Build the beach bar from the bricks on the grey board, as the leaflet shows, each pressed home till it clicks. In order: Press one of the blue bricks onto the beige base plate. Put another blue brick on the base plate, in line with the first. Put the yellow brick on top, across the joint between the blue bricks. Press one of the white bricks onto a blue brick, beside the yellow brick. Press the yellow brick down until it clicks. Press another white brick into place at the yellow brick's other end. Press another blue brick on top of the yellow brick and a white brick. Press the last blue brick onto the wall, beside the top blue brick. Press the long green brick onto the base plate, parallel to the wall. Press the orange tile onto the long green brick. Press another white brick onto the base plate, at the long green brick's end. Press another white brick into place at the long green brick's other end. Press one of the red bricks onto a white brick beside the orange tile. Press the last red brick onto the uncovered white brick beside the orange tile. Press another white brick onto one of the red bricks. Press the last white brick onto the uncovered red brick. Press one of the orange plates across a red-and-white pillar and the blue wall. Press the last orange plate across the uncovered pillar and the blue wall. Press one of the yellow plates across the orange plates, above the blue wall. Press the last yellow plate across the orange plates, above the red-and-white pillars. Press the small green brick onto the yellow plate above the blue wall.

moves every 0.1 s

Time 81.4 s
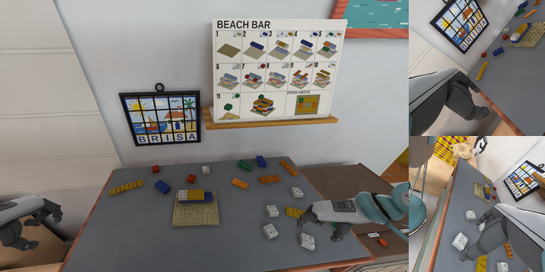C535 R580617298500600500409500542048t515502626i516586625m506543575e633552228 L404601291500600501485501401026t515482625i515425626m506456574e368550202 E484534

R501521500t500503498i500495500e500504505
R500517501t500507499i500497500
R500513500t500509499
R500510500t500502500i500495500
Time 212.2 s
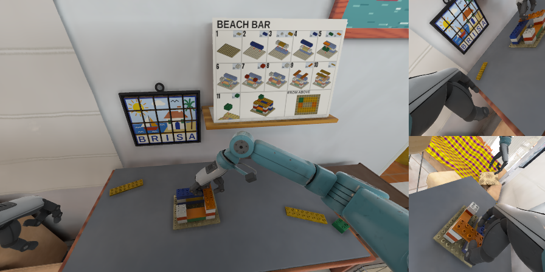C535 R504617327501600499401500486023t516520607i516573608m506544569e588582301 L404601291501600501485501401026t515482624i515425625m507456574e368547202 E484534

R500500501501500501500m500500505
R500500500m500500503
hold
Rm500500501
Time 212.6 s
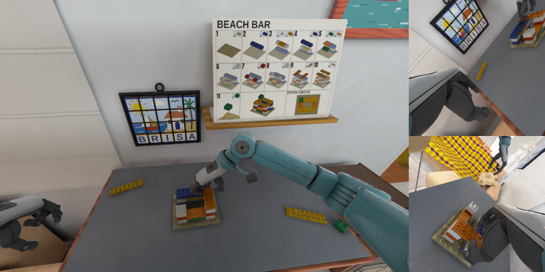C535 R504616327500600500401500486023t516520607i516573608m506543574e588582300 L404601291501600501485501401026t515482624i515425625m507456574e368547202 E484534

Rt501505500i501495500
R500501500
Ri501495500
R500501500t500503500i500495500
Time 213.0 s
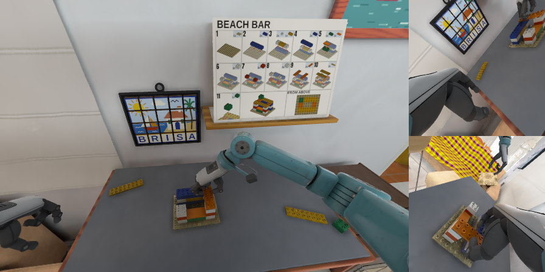C535 R504617327500600500401500486016t517525607i517568608m506543574e588582300 L404601291501600501485501401026t515482624i515425625m507456574e368547202 E484534

Ri500495500
Ri500495500
Rt501502500i501495500
Rt501503500i501495500
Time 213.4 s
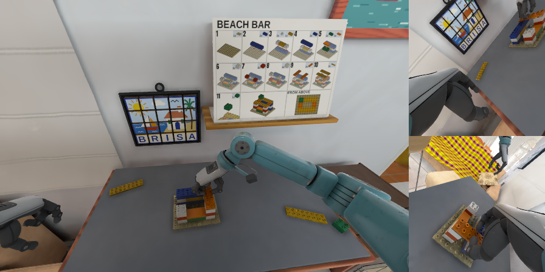C535 R504617327500600500401500486012t517527607i518563608m506543574e588582300 L404601291501600500485501401026t515482624i515425625m507456574e368547202 E484534

Rt501504500i501495500
Rt500504500i500495500
Rt500504500i500495500
Rt500504500i501495500
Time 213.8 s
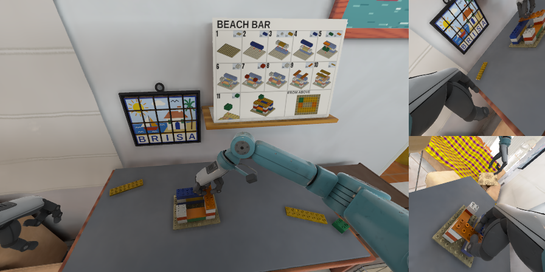C535 R504617327500600500401500486003t518532607i518557608m506543574e588582300 L404601291501600501485501401026t515482624i515425625m507456574e368547202 E484534

R500502500t500504499i501495499
R500504500t500504499i501495499
R500508500t500503500
R500511500t500503500i500498500
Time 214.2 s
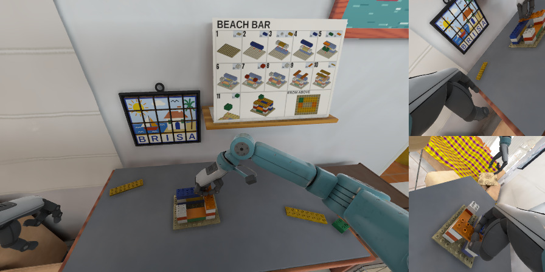C535 R503618328499600500401499486000t518536606i520551607m506543574e588582300 L404601291501600501485501401026t515482624i515425625m507456574e368547202 E484534

R501515500t500503500
R502520500t500503501
R502520500t500503501
hold
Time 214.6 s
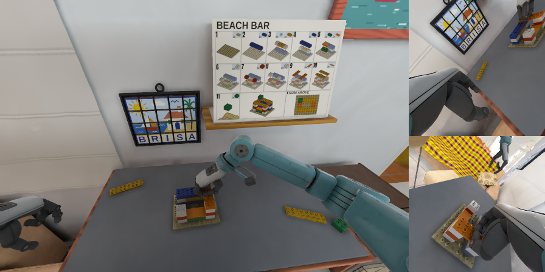C535 R503620328498600501401498486000t518539604i520551605m506543574e588583300 L404601291501600501485501401026t515482624i515425625m507456574e367548202 E484534

R502514499
R502506499
R502501499
Rt500502502
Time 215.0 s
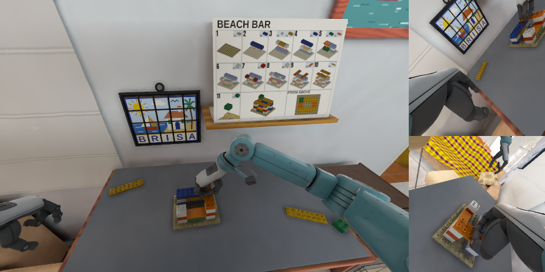C535 R503619328499600501401499486000t517540605i519551607m506543574e588583300 L404601291501600500485501401026t515482624i515425625m507456574e368547202 E484534

R501502499t500501501i499501501
Rt501505497i501495497m500500499
Rt502511493i502489493m500500497
Rt502514491i503487491m500500498
R502499499499501500500t501505496i501496496
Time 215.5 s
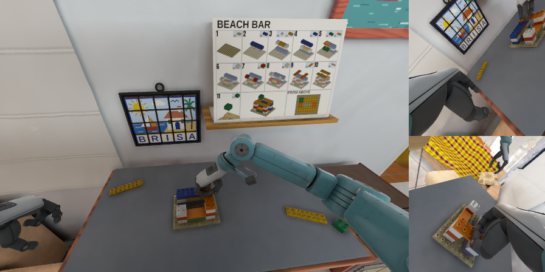C535 R503619328499600500401499487000t517541606i520551607m506544572e588583300 L404601291501600501485501401026t515482624i515425625m507456574e368547202 E484534

R504496501500503500500t498490501i498513501m500500501
R510493505501509500500t499479502i497520501m500500502
R518492509501515500500t498478502i497523502
R528495513501524500500i498516500e530490488
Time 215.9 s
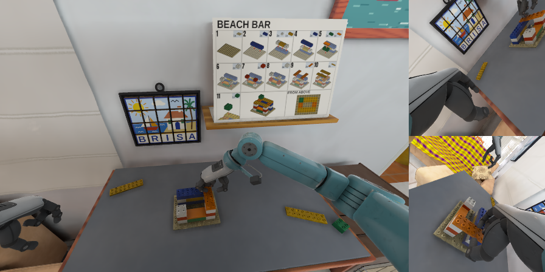C535 R509616330500600501400500503020t516522607i517571608m506543574e593581298 L404601291501600501485501401026t515482624i515425625m507456574e368547202 E484534

R534498517501530501500t500492500m500500501
R538501518501533501500t500497500
R539502519502534501500
R539503519502534501500
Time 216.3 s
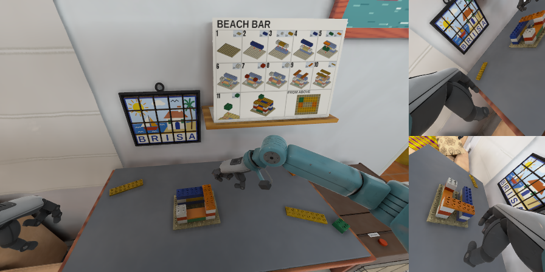C535 R525616338499600504413498549027t516518607i516576607m506543574e607577290 L404601291501600501485501401026t515482624i515425625m507456574e368547201 E484534

R539503519502534502500
R539503519501535502500
R539503519501535502500
R539504520502534502500
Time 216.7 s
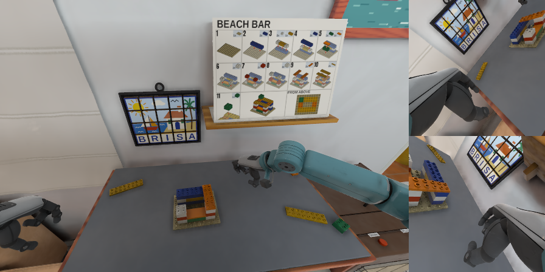C535 R541618346499600506447494584027t516518607i516576607m506543574e615574283 L404601291501600501485501401026t515482624i515425625m507456574e368547201 E484534

R539504519502534502500
R539505519501535503500
R539506519501535503500
R539507519502534503500
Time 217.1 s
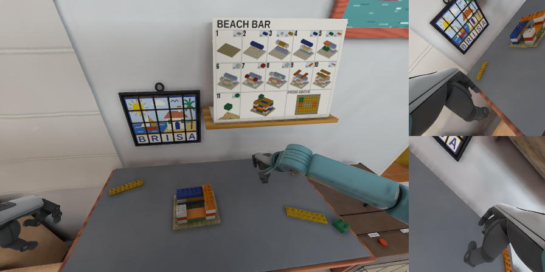C535 R558620354498600509493491599027t516518607i516576607m506543574e617574279 L404601291501600501485501401026t515482624i515425625m507456574e368547201 E484534

R539508519502534503500
R539509519501534503500
R539509519501534503500
R539510519501535503500
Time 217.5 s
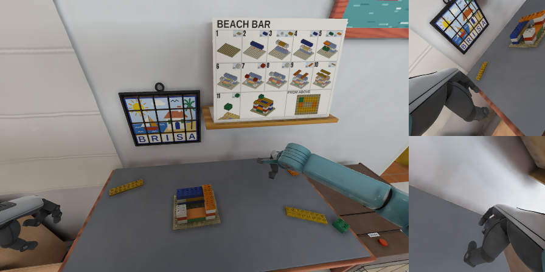C535 R574623362498599511542491590027t516518607i516576607m506543574e615578279 L404601291501600501485501401026t515482624i515425625m507456574e368547201 E484534

R538511519502535504500e486511509
R538512519501534504500
R539511520501533504500
R538512519501533504500
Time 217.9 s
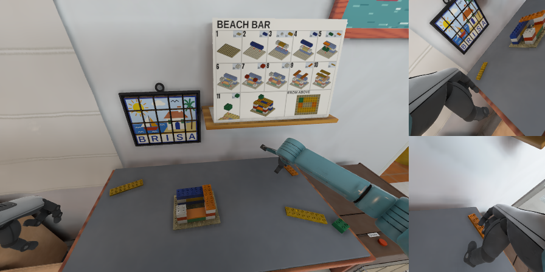C535 R589628369498599513576493564027t516518607i516576607m506543574e609583284 L404601291501600501485501401026t515482624i515425625m507456574e368547202 E484534

R536512519500532504500
R530511516496527502500
R522510513492520501500
R512508509490512500500
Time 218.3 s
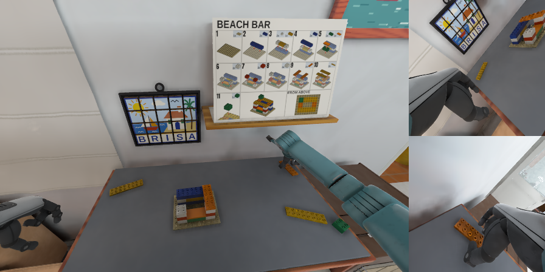C535 R602633376498600507596500528027t516518607i516576607m506543574e598585293 L404601291501600500485501401026t515482624i515425625m507456574e368547202 E484534

R504505505491505499500
R501502502495501499500
R500501500498500499500
R500500500
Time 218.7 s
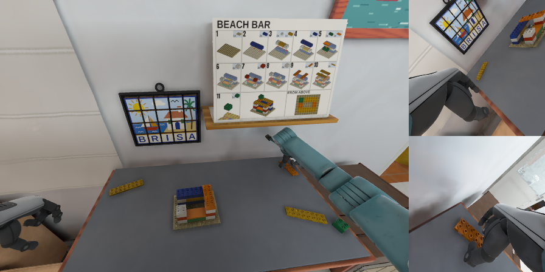C535 R603634376500600500597500525027t516518607i516576607m506543574e592583298 L404601291501600501485501401026t515482624i515425625m507456574e368547202 E484534

hold
hold
R500503500
R500505500
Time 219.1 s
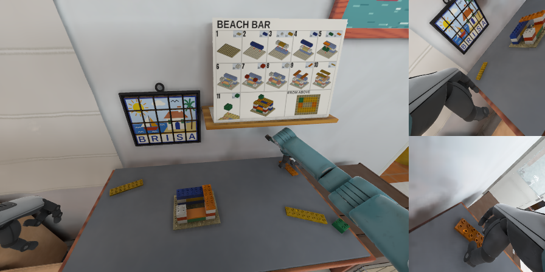C535 R603634377500600500597500526027t516518607i516576607m506543574e592583298 L404601291501600501485501401026t515482624i515425625m507456574e368547202 E484534

R499508499
R499509499
R500508500
R500505501
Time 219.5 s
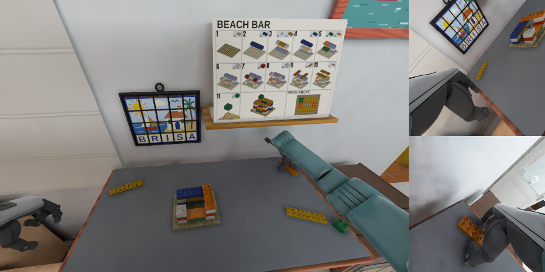C535 R603637376500600500597500525027t515518607i516576607m506543574e591584298 L404601291501600501485501401026t515482624i515425625m507456574e368547202 E484534

R500504500t501500500
hold
R500503500t500499500
Ri499500501
Rt501499500
Rt502505500i500496501
hold
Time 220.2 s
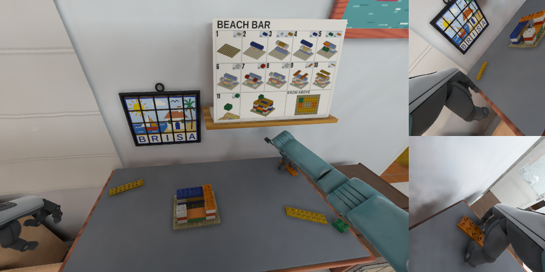C535 R603637377500600500597500526027t515517606i516576607m506543574e591584298 L404601291501600501485501401026t515482624i515425625m507456574e368547202 E484534

Ri500495501
Ri500495501
hold
Rt500501500i501495500
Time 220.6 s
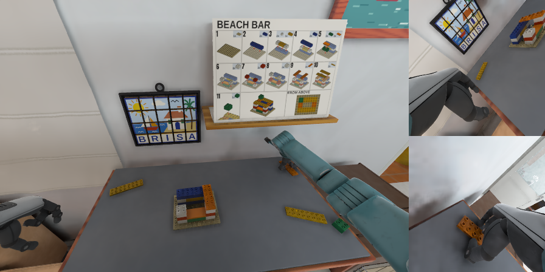C535 R603637377500600500597500525020t517522606i517571607m506543574e591584298 L404601291501600501485501401026t515482624i515425625m507456574e368547202 E484534

Rt500501500i501495500
Rt500503500
Rt500501500i500500501
Ri500499500m500500499
Rt500502499i500498499m500500497
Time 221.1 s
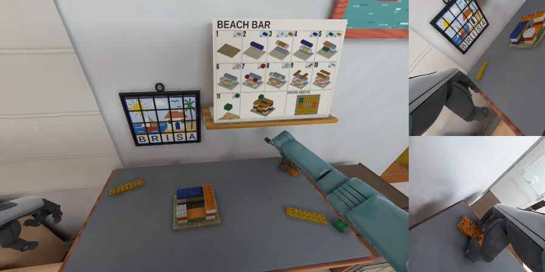C535 R603637377500600500597500525017t517524606i518567607m506543574e591584298 L404601291501600501485501401026t515482624i515425625m507456574e368547202 E484534

hold
R499501500t500503499i500496499m500500497
R500499500m500500497
R500496500
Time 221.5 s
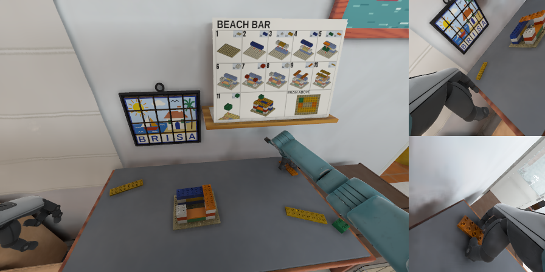C535 R603637376500600500597500526016t517525606i517567607m506544570e591584298 L404601291501600500485501401026t515482624i515425625m507456574e368547202 E484534

R500494500m500500497
R500493500502500500500
R500493499504500501500m500500497
R499493498508499501500
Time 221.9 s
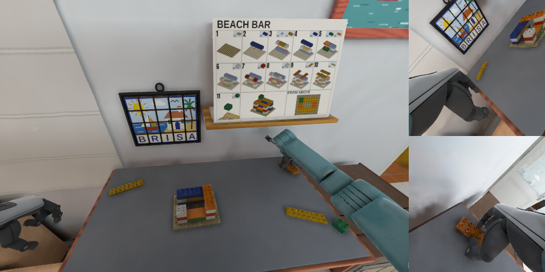C535 R603634376499600504597500526016t517525606i517568607m506544567e593584296 L404601291501600500485501401026t515482624i515425625m507456574e368547202 E484534

R497490496512497501500
R489488493512492500500m500501498e526502478
R478487489509485499500
R467489485505477497500
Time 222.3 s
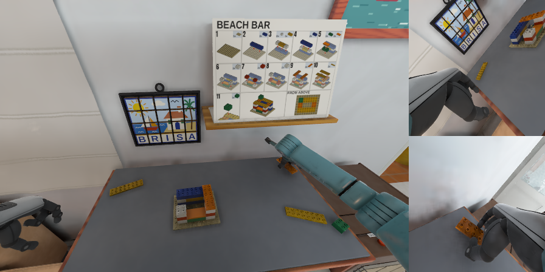C535 R596629374498598519591494540016t517525606i517568607m506545565e603585288 L404601291501600501485501401026t515482624i515425625m507456574e368547202 E484534

R459490482501471495500
R454490480499467494500
R452490479498466494500
R452490479497466495500e512491495
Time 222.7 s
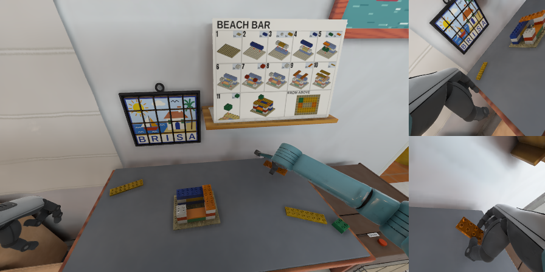C535 R577625365498599517563488577016t517525606i517568607m506545565e610584282 L404601291501600500485501401026t515482624i515425625m507456574e368547202 E484534

R452490480497466495500e509490498
R452490481498466495500e506492500
R452489480498466495500e503494501
R452490480498467496500e501495503
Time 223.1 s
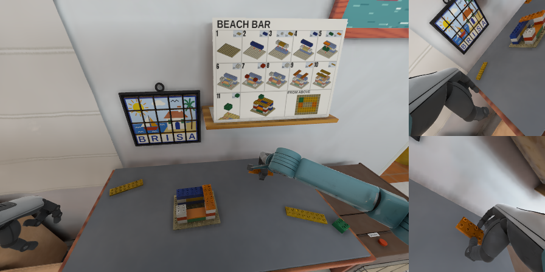C535 R557621356499599513518487598016t517525606i517568607m506545565e612581282 L404601291501600500485501401026t515482624i515425625m507456574e368547202 E484534

R452490480498467496500
R453490480498466496500
R453490480498466497500
R452490480497466497500
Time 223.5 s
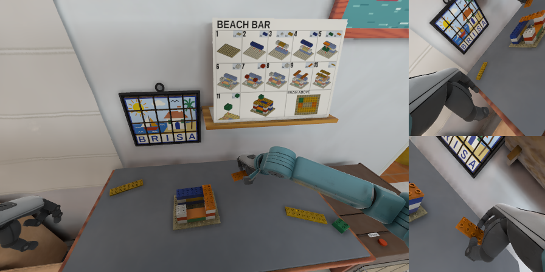C535 R537617348499599510470490595016t517525606i517568607m506545565e610580285 L404601291501600500485501401026t515482624i515425625m507456574e368547202 E484534

R452490480497466497500
R452491480498466497500
R453492480498466498500
R453494480498466498500
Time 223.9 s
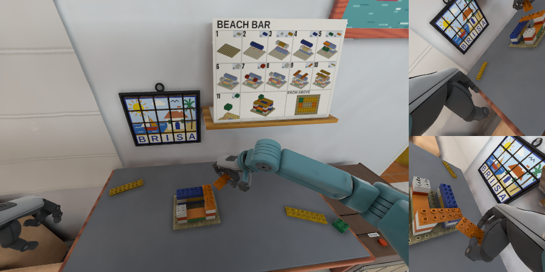C535 R517613339499600507428495569016t517525606i517568607m506545565e603581292 L404601291501600500485501401026t515482624i515425625m507456574e368547202 E484534

R453497480498466498500
R453500480498466498500
R453501480497466499500
R453502480497467499500
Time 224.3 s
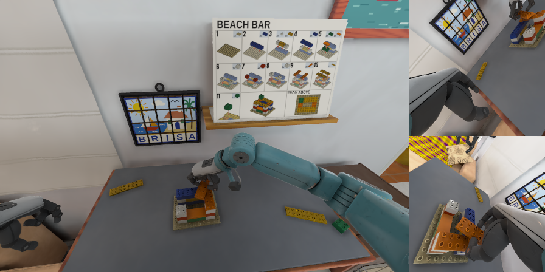C535 R497613331500600503404499527016t517525606i517568607m506545565e589582300 L404601291501600500485501401026t515482624i515425625m507456574e368547202 E484534

R454504481498467499500
R459507483499471500500
R468509486499477500500
R480510491499485500500
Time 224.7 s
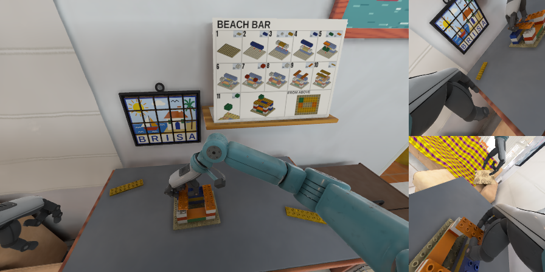C535 R482616324500600500401500489016t517525606i517568607m506545565e572583305 L404601291501600500485501401026t515482624i515425625m507456574e368547202 E484534

R491508496499493500500
R497506499500498500500
hold
hold
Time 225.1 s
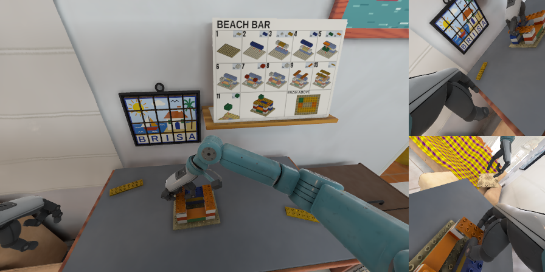C535 R480618323500600500401500485016t517525606i517568607m506545565e569583306 L404601291501600501485501401026t515482624i515425625m507456574e368547202 E484534

hold
R501501500498502498500
R501502500497504496500
R500502500497504496500
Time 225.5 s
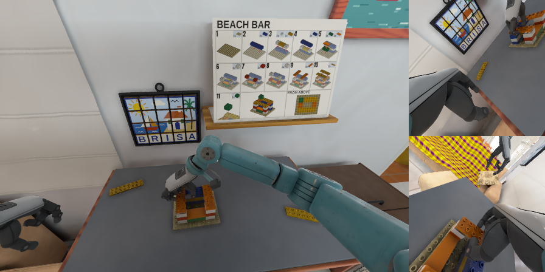C535 R481619323503600497401503489016t517525606i517568607m506545565e569583306 L404601291501600500485501401026t515482624i515425625m507456574e368547202 E484534

R499502500498503497500
R500503500
R500503500499500499500
R500503500
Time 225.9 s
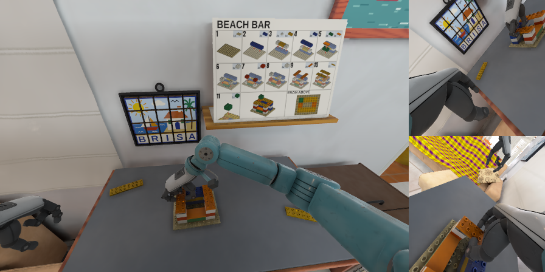C535 R481620323506600495401505490016t517525606i517568607m506545565e567583306 L404601291501600501485501401026t515482624i515425625m507456574e368547202 E484534

R500503500500500500500
R500503500
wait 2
R500500500
R500498500
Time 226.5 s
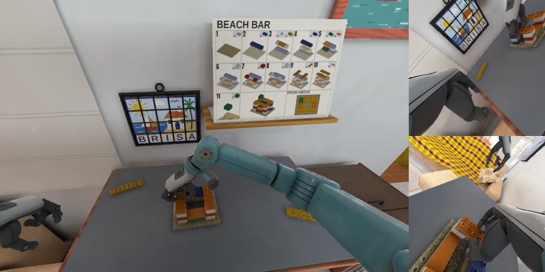C535 R481620323506600495401505490016t517525606i517568607m506545565e567583306 L404601291501600500485501401026t515482624i515425625m507456574e368547202 E484534

R500498500500497500500
R500499500500495500500
R500501499
hold
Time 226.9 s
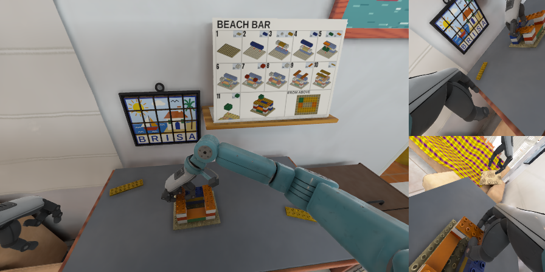C535 R481620323506600496401505486016t517525606i517568607m506545565e567583306 L404601291501600500485501401026t515482624i515425625m507456574e368547202 E484534

R500503500
R500503500
R500503500
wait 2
R500502500t499501500i500498500
R500501500t500500501i500499500
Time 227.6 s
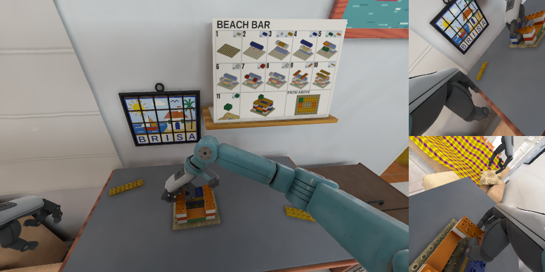C535 R480620323506600496401505486016t517525606i517568607m506545565e567583306 L404601291501600501485501401026t515482624i515425625m507456574e368547202 E484534

R500498500t500499500i500501500
R500495500t500498500i500502500
R500493501502500501500t500497501i500503500
R500492502503500503500t499496500i499505500m500499502
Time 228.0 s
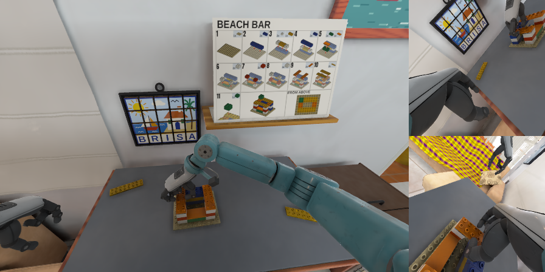C535 R481619323506600496401505486018t517524606i517569608m506545565e567582306 L404601291501600500485501401026t515482624i515425625m507456574e368547202 E484534

R500494502503500505500m500499505
R499497501502500505500m500500506e507499500
Ri500501500m500500506
R500499501m500500505
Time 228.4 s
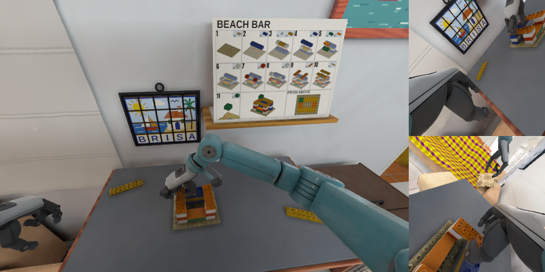C535 R480617324500600500401500486023t516520606i516573608m506544571e569582306 L404601291501600500485501401026t515482624i515425625m507456574e368547202 E484534

hold
hold
Rm500500501
Rt501505500i501495500
R500501500
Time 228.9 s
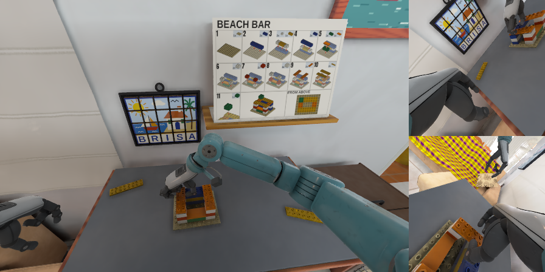C535 R480616324500600500401500486020t517522607i517571608m506544574e570582306 L404601291501600501485501401026t515482624i515425625m507456574e368547201 E484534

R500502499i501495500
Rt500503500i500495500
Ri500495500
Ri500495500
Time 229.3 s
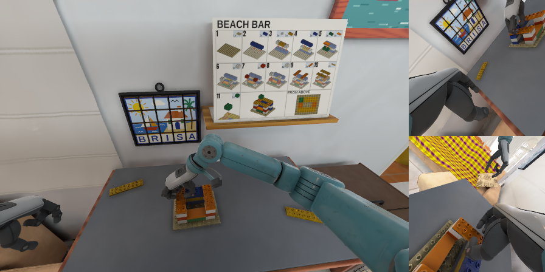C535 R480617324500600500401500486013t517526607i517565608m506544574e570582306 L404601291501600501485501401026t515482624i515425625m507456574e368547202 E484534

Rt501502500i501495500
Rt501503500i501495500
Rt501504500i501495500
Rt500504500i500495500
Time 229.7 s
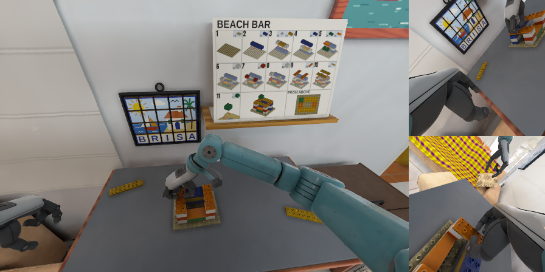C535 R480617324500600500401500486008t518529607i518560608m506544574e570582306 L404601291501600500485501401026t515482624i515425625m507456574e368547202 E484534

Rt500504500i500495500
Rt500504500i500495500
R500501500t500504500i501495500
R500504500t500504500i501495500
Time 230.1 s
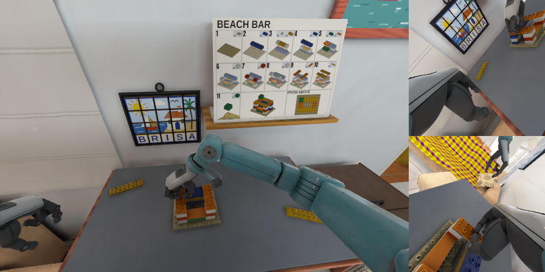C535 R480617324500600500401500486000t518534607i519554608m506544574e570582306 L404601291501600501485501401026t515482624i515425625m507456574e368547202 E484534

R500508500t500504500
R500511500
R501516500t500503500
R502521500t500503500
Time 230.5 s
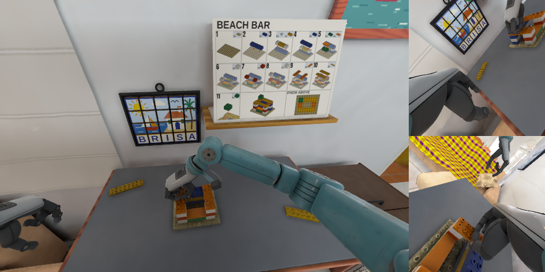C535 R479619324498600500401498486000t517538605i520550606m506544574e569583306 L404601291501600501485501401026t515482624i515425625m507456574e368547202 E484534

R502521500
Rt500502501
R503515500
R503506500
